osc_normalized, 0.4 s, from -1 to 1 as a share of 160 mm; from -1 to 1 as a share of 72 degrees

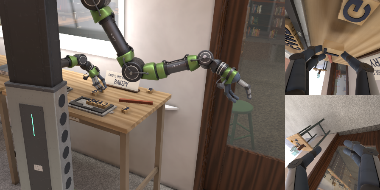R 91 -913 265, 4 -57 -82, 54 71 -46, 57, tips 0 -38 146, 12 37 146, -12 36 147. L 462 -92 70, -9 -59 -80, 100 -3 -9, 41, tips 0 30 145, 12 -32 147, -12 -25 146. Base. Camera -1246 -790 795, 89 23 -39, 26 -97 3

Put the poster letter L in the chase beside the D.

[-0.002, 0.001, 0.001, 0.000, 0.000, 0.000, 0.10, 0.000, 0.000, 0.000, 0.000, 0.000, 0.000, 0.000, 0.000, 0.000, -0.517, 0.272, 0.012, -0.003, 0.004, -0.036, 0.58, 0.000, 0.000, 0.000, 0.000, 0.000, 0.000, 0.000, 0.000, 0.000, 0.000, 0.000, 0.000]
